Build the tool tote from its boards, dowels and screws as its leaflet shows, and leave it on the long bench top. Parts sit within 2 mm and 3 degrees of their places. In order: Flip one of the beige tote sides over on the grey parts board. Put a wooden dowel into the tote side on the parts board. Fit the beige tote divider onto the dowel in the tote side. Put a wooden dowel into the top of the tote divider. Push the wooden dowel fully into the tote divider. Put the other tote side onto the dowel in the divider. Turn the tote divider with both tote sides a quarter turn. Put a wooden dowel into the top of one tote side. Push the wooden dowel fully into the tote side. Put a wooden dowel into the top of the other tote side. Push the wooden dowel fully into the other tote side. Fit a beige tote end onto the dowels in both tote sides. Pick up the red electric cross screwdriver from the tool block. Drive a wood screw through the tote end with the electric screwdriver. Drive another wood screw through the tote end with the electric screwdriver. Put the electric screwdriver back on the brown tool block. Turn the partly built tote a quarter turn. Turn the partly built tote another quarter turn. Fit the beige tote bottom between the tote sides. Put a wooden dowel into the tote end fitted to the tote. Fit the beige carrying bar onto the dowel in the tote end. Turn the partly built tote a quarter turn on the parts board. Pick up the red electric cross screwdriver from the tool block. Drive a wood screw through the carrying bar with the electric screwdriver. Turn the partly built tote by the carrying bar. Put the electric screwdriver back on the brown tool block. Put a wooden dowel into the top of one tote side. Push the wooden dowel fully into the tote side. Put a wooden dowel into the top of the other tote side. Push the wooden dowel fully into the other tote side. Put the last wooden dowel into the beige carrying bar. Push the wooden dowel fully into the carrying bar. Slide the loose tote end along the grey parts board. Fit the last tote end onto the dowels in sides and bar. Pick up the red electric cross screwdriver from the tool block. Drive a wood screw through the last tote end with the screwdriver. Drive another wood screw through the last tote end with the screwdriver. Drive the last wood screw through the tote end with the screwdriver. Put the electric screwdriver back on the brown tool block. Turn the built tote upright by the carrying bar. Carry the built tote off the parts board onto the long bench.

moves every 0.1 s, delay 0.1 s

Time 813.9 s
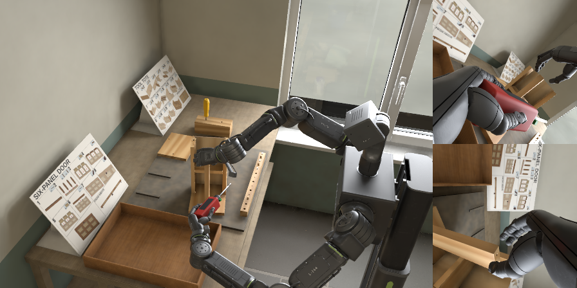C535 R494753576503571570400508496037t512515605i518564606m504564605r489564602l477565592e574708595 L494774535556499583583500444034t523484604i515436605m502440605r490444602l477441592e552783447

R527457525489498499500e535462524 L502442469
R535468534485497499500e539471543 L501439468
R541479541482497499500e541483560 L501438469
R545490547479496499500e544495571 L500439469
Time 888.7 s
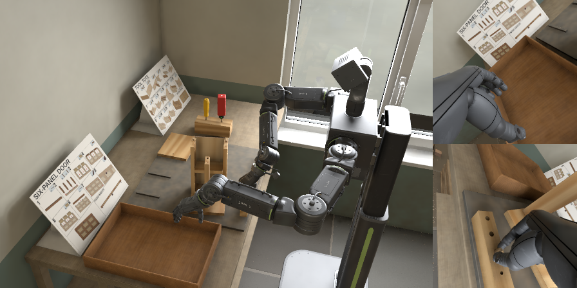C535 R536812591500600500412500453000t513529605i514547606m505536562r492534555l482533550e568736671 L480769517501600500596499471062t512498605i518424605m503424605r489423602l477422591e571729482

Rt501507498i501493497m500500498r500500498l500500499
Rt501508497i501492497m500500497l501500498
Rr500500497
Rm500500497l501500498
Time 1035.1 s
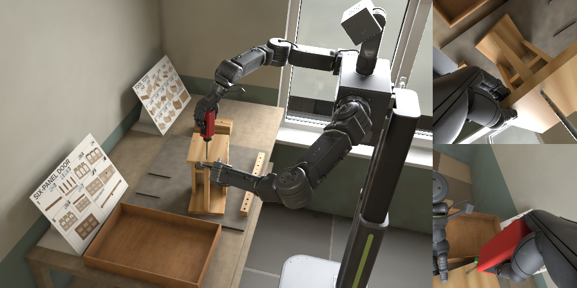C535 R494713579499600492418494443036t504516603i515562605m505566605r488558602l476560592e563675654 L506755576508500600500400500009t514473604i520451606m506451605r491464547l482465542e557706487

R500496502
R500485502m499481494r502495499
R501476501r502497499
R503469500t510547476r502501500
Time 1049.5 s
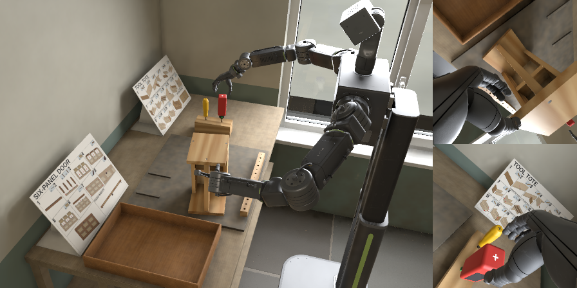C535 R511763732494600495404495528063t512502604i518577605m504577605r490577602l477578591e605698708 L503756564510501600508400500035t513485604i520438605m505437605r492466555l482467550e562705482

L485504484498503522500
L485504483498504523500
L485504483498504524500
L485504482498504523500
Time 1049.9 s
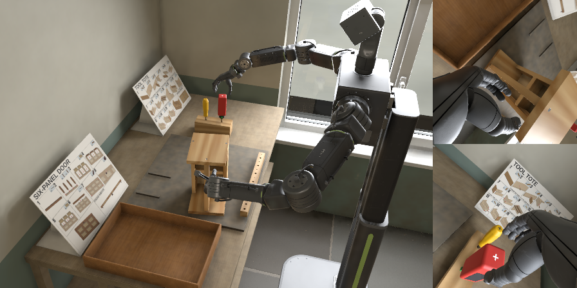C535 R511763731494600495404495528063t512502604i518577605m504577605r490577602l477578591e605698708 L498757559513506599533406501035t513485604i520438605m505437605r492466555l482467550e563705482

L485505482498504523500
L484505482498504523500
L485505483498504523500
L485504483498504524500
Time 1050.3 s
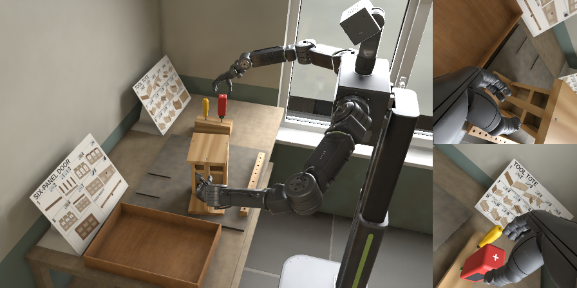C535 R511763731494600495404495528063t512502604i518577605m504577605r490577602l477578591e605698708 L492759553516512598558418501035t513485604i520438605m505437605r492466555l482467550e564708481

L485504484498504524500
L485504483498504524500
L485504483498503523500
L485505483498503523500e499513508
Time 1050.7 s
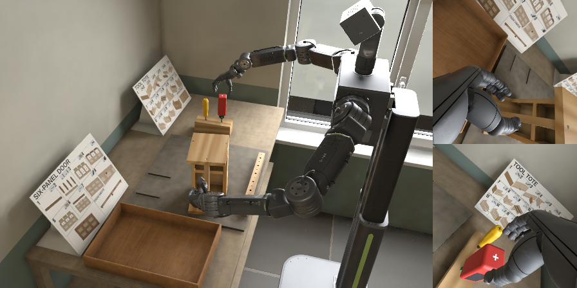C535 R511763731494600495404495528063t512502604i518577605m504577605r490577602l477578591e605698708 L486761547517519597578438499035t513485604i520438605m505437605r492466555l482467550e565712483

L485504483498504523500e498515511
L486504483498504523500e498520514
L486504483498504523500e499523517
L486505483497504524500
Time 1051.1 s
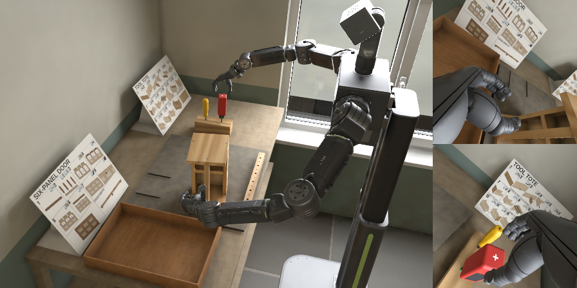C535 R511763731494600495404495528063t512502604i518577605m504577605r490577602l477578591e605698708 L481763541515525596592461496035t513485604i520438605m505437605r492466555l482467550e565717486

L486505483497504524500
L486504484498503522500
L488503486499503520500
L491503489499502515500
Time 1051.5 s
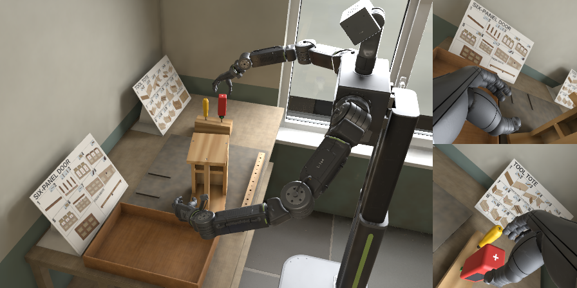C535 R511763731494600495404495528063t512502604i518577605m504577605r490577602l477578591e605698708 L475765535512531594599487492035t513485604i520438605m505437605r492466555l482467550e564724492

L494502493499502511500
L498501497499501506500
L500499499
hold
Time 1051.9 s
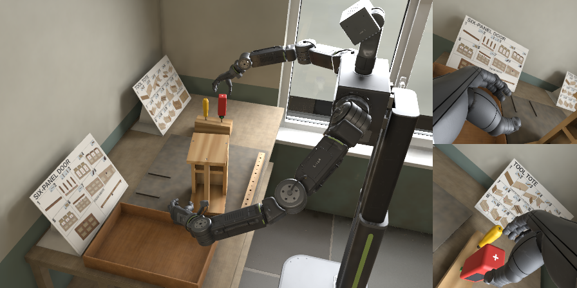C535 R511763731494600495404495528063t512502604i518577605m504577605r490577602l477578591e605698708 L473766533510533594599500490035t513485604i520438605m505437605r492466555l482467550e560726498

hold
B499496500
B497486500
B494471500
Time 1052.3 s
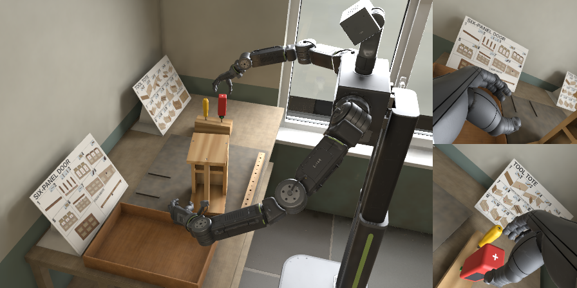C535 R511763732494600495404495528063t512502604i518577605m504577605r490577602l477578591e606698708 L473766533510534594599500490035t513485604i520438605m505437605r492466555l482467550e560726498

R504501504 B491457500
B489447500
B488443500
B488444500
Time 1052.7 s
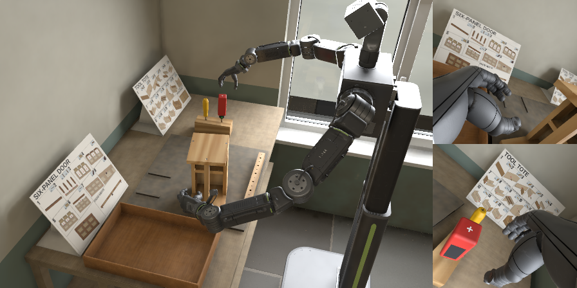C535 R521763749494600495404495528063t512502604i518577605m504577605r490577602l477578591e613699722 L482766550510534594599500490035t513485604i520438605m505437605r492466555l482467550e568726512

B489451500
B492463500
L499502494 B496478500
hold
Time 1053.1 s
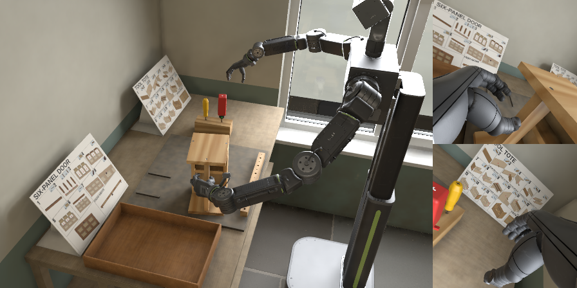C535 R530764766493600495404495528063t512502604i518577605m504577605r490577602l477578591e623698741 L492765568510534594599500490035t513485604i520438605m505437605r492466555l482467550e578726531

hold
hold
hold
hold
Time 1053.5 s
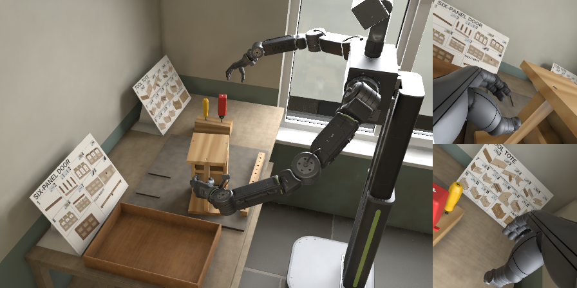C535 R529763765494600496404495528063t512502604i518577605m504577605r490577602l477578591e624698742 L490767566510533594599499490035t513485604i520438605m505437605r492466555l482467550e578725533

hold
hold
hold
hold
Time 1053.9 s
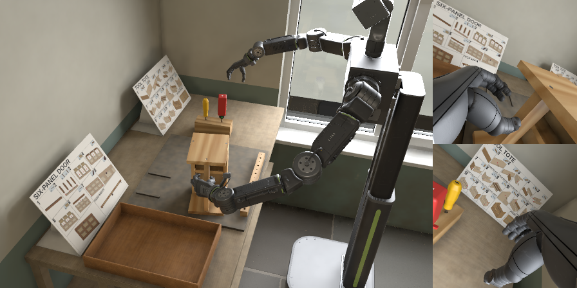C535 R530763766494600495404495528063t512502604i518577605m504577605r490577602l477578591e624698742 L491766567510534594599500490035t513485604i520438605m505437605r492466555l482467550e578726532

hold
hold
hold
hold
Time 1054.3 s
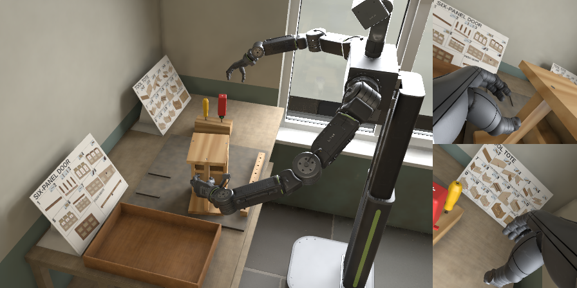C535 R530763766494600495404495528063t512502604i518577605m504577605r490577602l477578591e624698742 L491766567510534594599500490035t513485604i520438605m505437605r492466555l482467550e578726532

R501503500e497505498 L502503500e498504502
R501511499e497512498 L501510500e498511502
R501520499e497521498 L501520500e497520503
R501528499e497528498 L501527500e496526505
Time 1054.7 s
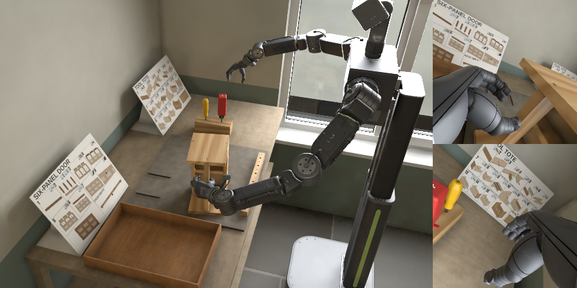C535 R530766766494600495404495528063t512502604i518577605m504577605r490577602l477578591e624700742 L491768567510534594599500490035t513485604i520438605m505437605r492466555l482467550e578727532

R502531500e497531497 L501531500e495528507
R502530500e497530498 L502530500e496528506
R502525500e498527499 L502525500e498526502
R501517499e499522500 L502517500e501523496
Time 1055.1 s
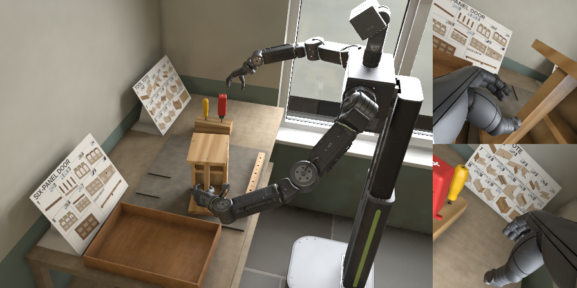C535 R530776766494600495404495528063t512502604i518577605m504577605r490577602l477578591e623709742 L491779567510534594599500490035t513485604i520438605m505437605r492466555l482467550e578736534

hold
hold
hold
hold
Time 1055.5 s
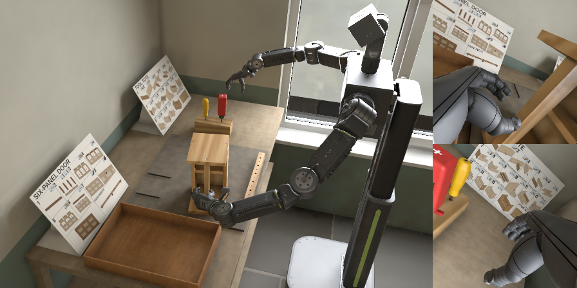C535 R530779766494600495404495528063t512502604i518577605m504577605r490577602l477578591e624715742 L491782567510534594599500490035t513485604i520438605m505437605r492466555l482467550e578742532

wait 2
Lt500501501i500497501m500499501
Lt500508502i499489502m500493502r500502507l500501501
Lt500518501i498481500m499484501r499495529l501501518
Lt500522499i498479498m498478500r498468545l498485537
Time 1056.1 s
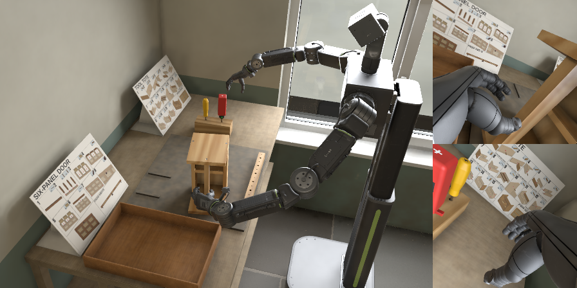C535 R530780766494600495404495528063t512502604i518577605m504577605r490577602l477578591e624715742 L491782567510534594599500490040t513487605i520433607m505435606r492467557l482467550e578742532

Lt500517497i498485497m498481498r498444536l493456536
Lt500510498r499456517l493446516
Lr500474501l495462499
Li500499500m500498500r500489498l500483494
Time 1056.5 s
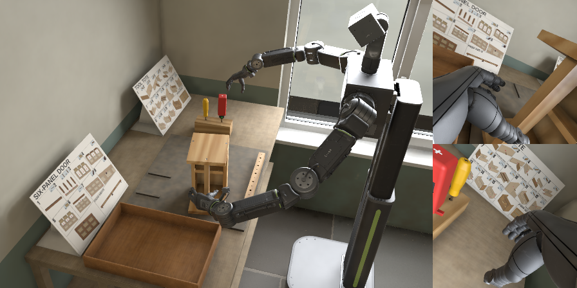C535 R530780766494600495404495528063t512502604i518577605m504577605r490577602l477578591e624715742 L491782567510534594599500490081t513509604i518412604m503412605r489421604l476429592e578742532

Lt500499500i500503501m500502500r500498499l501507503
L503500503t500493501i500512501m500508500r500507499l502506503
L504501507t500488501i500514501m500512500r500511500l501506503
L504503512t500485501i500512500m500512500r500511500l501507502e504507503
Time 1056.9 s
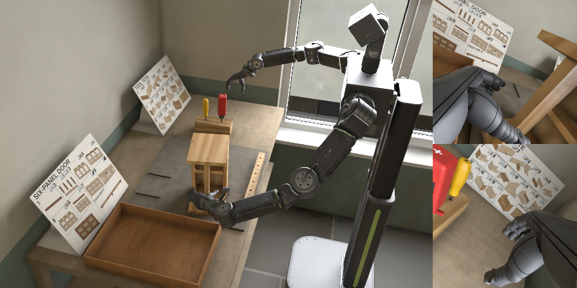C535 R530780766494600495404495528063t512502604i518577605m504577605r490577602l477578591e624715742 L491782567510534594599500490081t513508604i517416605m503414605r489415602l476420590e578742532

L504504516499500500500t500487500i500511500m500512500r500512500l500511502e504509505
L504505516t500488500i500511500m500512500r500512500l500507501
L504504514t500494500i500504500m500511500r500507500l500504500
L503503509t500495500i500504500m500505500r500505500l500503500
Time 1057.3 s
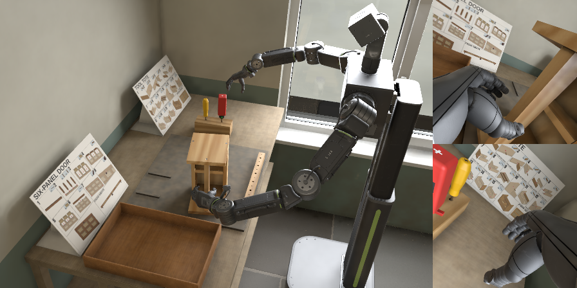C535 R530780766494600495404495528063t512502604i518577605m504577605r490577602l477578591e624715742 L492784572510534593599499490048t513491604i517432606m503430605r489430602l477430592e580744533

Lt500496500m500503500r500503500l500504500
Lt500499500i500502500m500501500
Lt501483497i500510498m500506499
Lt500499500i500501500m500501500
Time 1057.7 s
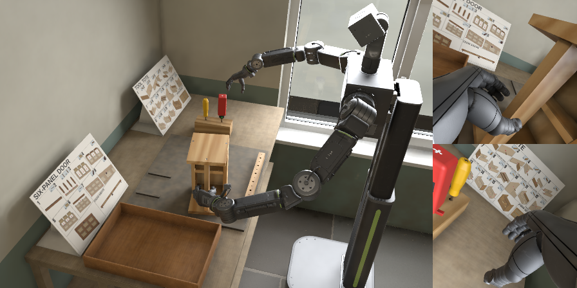C535 R530780766494600495404495528063t512502604i518577605m504577605r490577602l477578591e624715742 L493785574510535593599499490038t513486605i517436606m503436605r490435602l477434592e581745533

Li500498500m500499500
hold
hold
Lt500501500
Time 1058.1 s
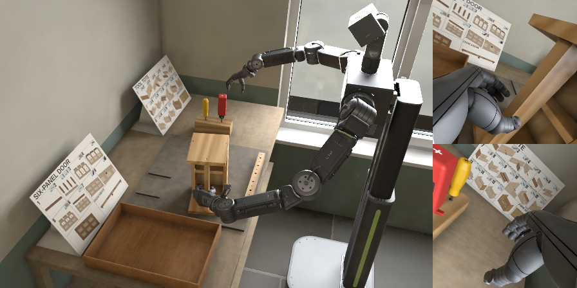C535 R530780766494600495404495528063t512502604i518577605m504577605r490577602l477578591e624715742 L493785574510535593599499490035t513484604i517437605m503437605r490436602l477435592e581745533

L501499499
hold
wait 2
L502500503
L502501506
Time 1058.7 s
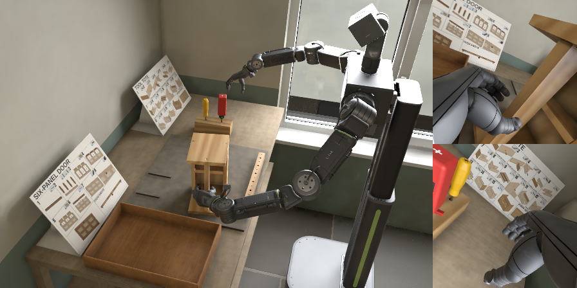C535 R530780766494600495404495528063t512502604i518577605m504577605r490577602l477578591e624715742 L492785574510535593599499490036t513485604i517436605m503436605r490436602l477435592e581745533

L502503511
L502504515501501501500
L503505518
L503505519
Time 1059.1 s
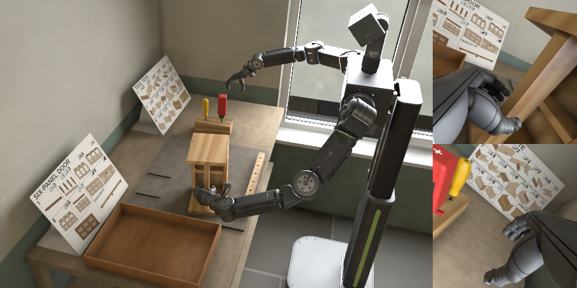C535 R530780766494600495404495528063t512502604i518577605m504577605r490577602l477578591e624715742 L493786577510534593599500490036t513485604i517436605m503436605r490436602l477435592e581746534

L503505516
L503503511
hold
L502500502
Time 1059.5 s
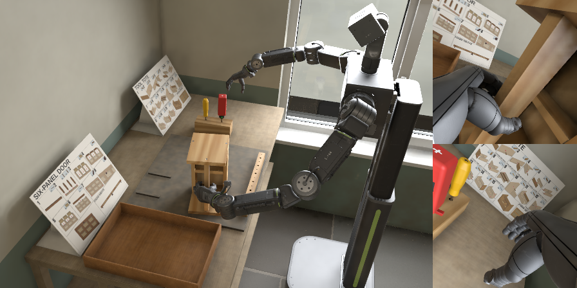C535 R530780766494600495404495528063t512502604i518577605m504577605r490577602l477578591e624715742 L493788583510534594599500489036t513485604i517436605m503436605r490436602l477435592e581748536

hold
Lt500497500i500502500m500502500r500503500l500501500
Lt500495500i500505500m500505500r500505500l500504500
Lt500495500r500505500
Lt500496500i500504500m500505500r500505500l500504500
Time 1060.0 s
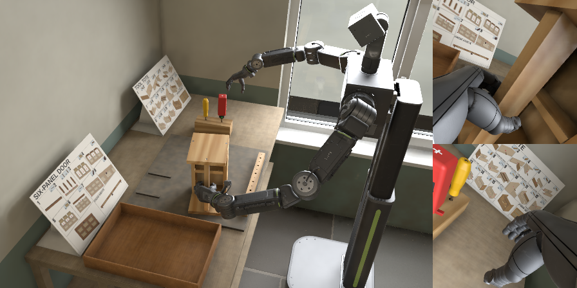C535 R530780766494600495404495528063t512502604i518577605m504577605r490577602l477578591e624715742 L493788583510534594599500489032t513483604i517439605m503438605r490438602l477436592e581748537

Lt500496500i500504500m500505500r500505500l500504500
Lt500496500i500504500m500504500r500505500l500504500
Lt500496500i500504500m500505500r500506500l500505500
Lt500496500i500504500m500505500r500506500l500505500
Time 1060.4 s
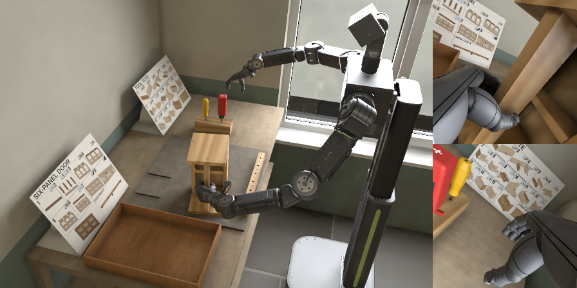C535 R530780766494600495404495528063t512502604i518577605m504577605r490577602l477578591e624715742 L493788583510534594599500489021t513478605i517444605m503445605r490445602l477441592e581748537

Lt500496500i500505500m500505500r500506500l500506500
Lt499500500i500505500m500499500r500500499l500506500
Lt500498500i500501500m500501500r500502499l500505500
Lt502477491i500510496m500506497r500504498
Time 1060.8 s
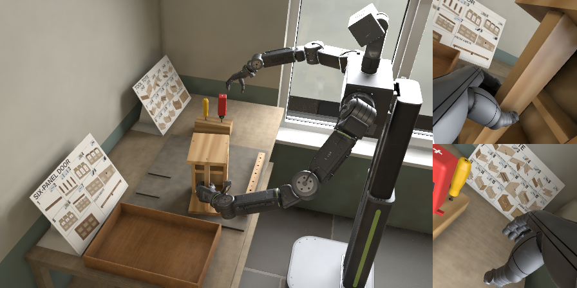C535 R530780766494600495404495528063t512502604i518577605m504577605r490577602l477578591e624715742 L493788583510534594599500489016t513476605i517448606m503448606r489449603l477447592e581748537

Lt506459477i499520490m501512494r501505498l501503499
Lt509451463i499527485m501515492r501507497l501505499
L501499500
Li496527485m500515493
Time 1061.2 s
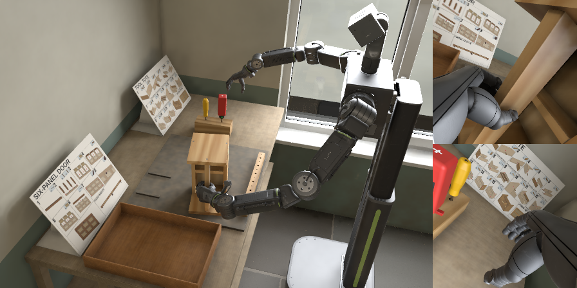C535 R530780766494600495404495528063t512502604i518577605m504577605r490577602l477578591e624715742 L494788583510534594599500489012t514474604i520450605m504449604r490449602l477450592e581748537

Ll502506498
Ll502505498
hold
hold
Lt508454466i498526486
hold
Lt507455467r501506498
hold
hold
Lt507455469i498525487m501514494l502504499
hold
hold
Lt507456469
Lt507456470
Lt506457471i498524488
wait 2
L501496503498500500500
L501493507495500500500
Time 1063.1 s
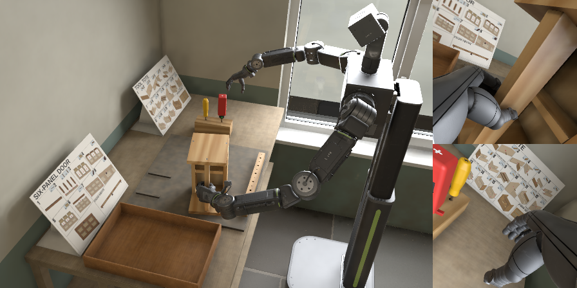C535 R530780766494600495404495528063t512502604i518577605m504577605r490577602l477578591e624715742 L493788583510534594599501489012t513473604i518449605m504449605r490449602l477450592e581748537

L502486514490500500500
R502499500 L503481520486500500500
L504476527483500501500t506457472m500513493r500505498
L504475532481500502500e488464478
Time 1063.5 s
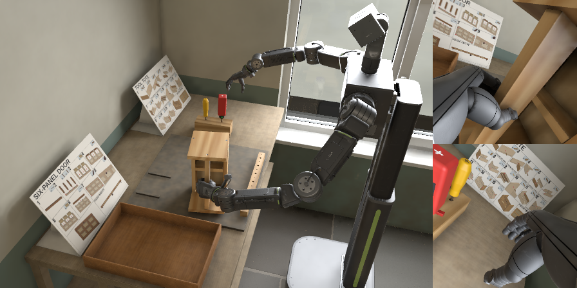C535 R529779765494600495404495528063t512502604i518577605m504577605r490577602l477578591e624715742 L494785586510543590599500489012t513473604i518450605m504449605r490449602l477450592e582746532

L504476535480500502500e481458483
L504478536479500501500e476455490
L505481536479500501500
L505483537479500501500t507456471r501505499
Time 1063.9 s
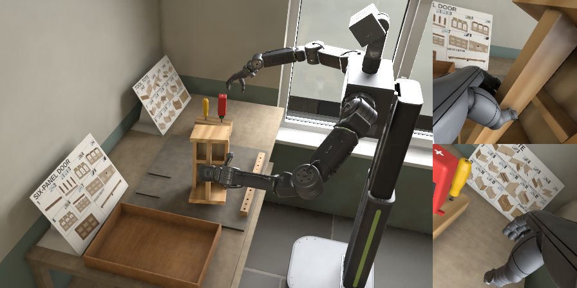C535 R530779766494600495404495528063t512502604i518577605m504577605r490577602l477578591e624715742 L495777597509563577599500488011t513474604i518450605m502450605r489450602l477451592e578733526

L504486538479500502500
L504488539479500502500
L504491537480499502500
L504493534482499501500
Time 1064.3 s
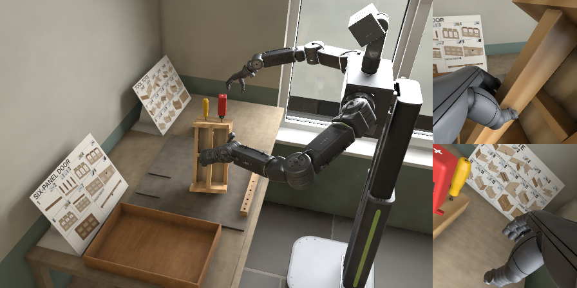C535 R530780766494600495404495528063t512502604i518577605m504577605r490577602l477578591e624715742 L496772609508580560599500488011t514473604i518449605m502450605r490450602l477451592e570724529

L503496526485499500500
L502497518489499500500
L502499509
hold
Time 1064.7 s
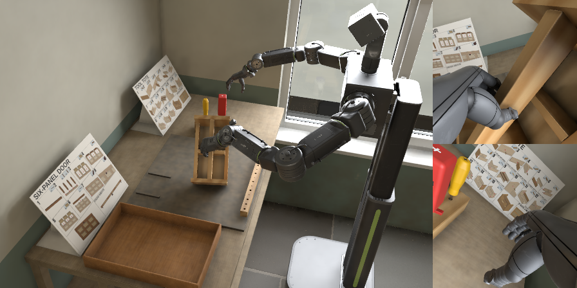C535 R530780766494600495404495528063t512502604i518577605m504577605r490577602l477578591e624715742 L497770619506590544599499488011t514473604i518449605m502450605r490450602l477452592e564724537

hold
Lt505457472i498525487m503514494r500505498l500503499
hold
hold
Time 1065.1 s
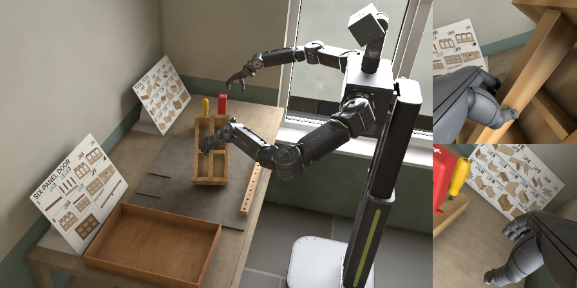C535 R530780766494600495404495528063t512502604i518577605m504577605r490577602l477578591e624715742 L497770621505590542599500488011t514473604i518449605m503450605r490450602l477452592e564724538

L501500502498500500500t504457471m499512494
L501500508495500500500
L501501518490500500500
L501502527485499500500t504456470i498526486m499513494r501504499
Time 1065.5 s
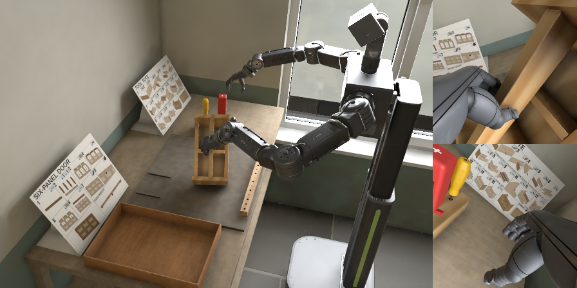C535 R530780766494600495404495528063t512502604i518577605m504577605r490577602l477578591e624715742 L497770622505591540599500488012t515473604i518449605m505450605r489451602l477453591e563724539

L501504535481499500500
L501507539479499500500e479495557
L502510540478500500500e481493564
L502512539477500500500
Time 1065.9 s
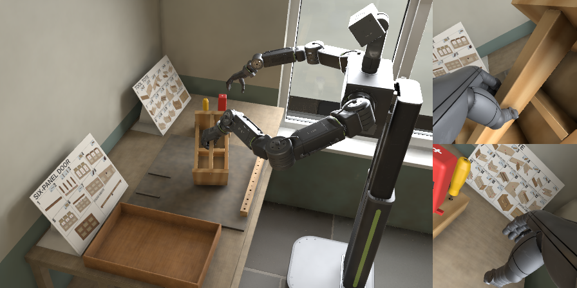C535 R530780766494600495404495528063t512502604i518577605m504577605r490577602l477578591e624715742 L497771632505598522599498489011t515473604i518449605m503450605r490451602l477453591e557724554

L502514537478500500500t504457471
L502513535479499500500
L503505533482500501500
L504504529484500501500t503458473i498526487
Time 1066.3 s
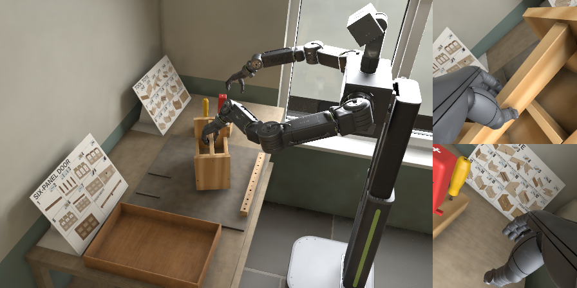C535 R529780766494600495404496528063t512502604i518577605m504577605r490577602l477578591e624714742 L497778644505600495599495490011t515473604i518449605m503450605r490452602l477454591e554722576

L504505525487500501500
L502506520488500501500t502459474i498525487m501512494
L501505517490500501500t502460475
L501505513491500501500t501461476i498524488m501511494r500503499l501501500
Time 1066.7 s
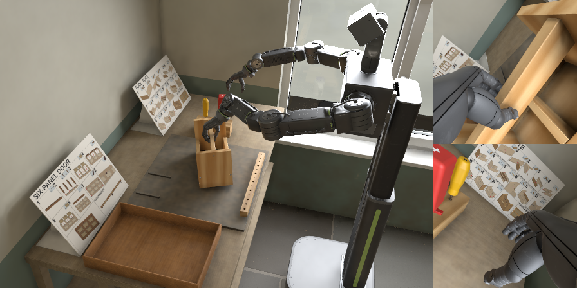C535 R530780766494600495404495528063t512502604i518577605m504577605r490577602l477578591e624714743 L498781653504597477599494491011t515473604i518448605m503450605r490451602l477454591e557722595

L503503510493500501500
L503501507
L503500504498501500500
Lt502460475i498525487
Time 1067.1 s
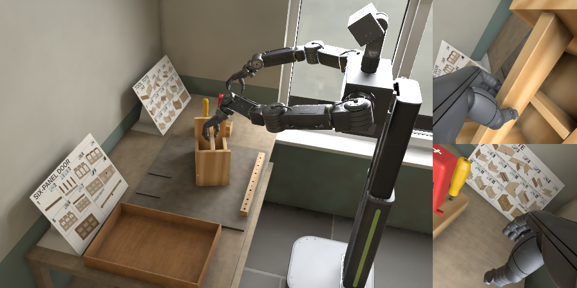C535 R530780766494600495404495528063t512502604i518577605m504577605r490577602l477578591e624714743 L498783657503595469600494492012t514473604i518449605m504450605r490451602l477454591e561722606

hold
Lt502459474m500512494
hold
L501497499500500500500t503458473r500504499
hold
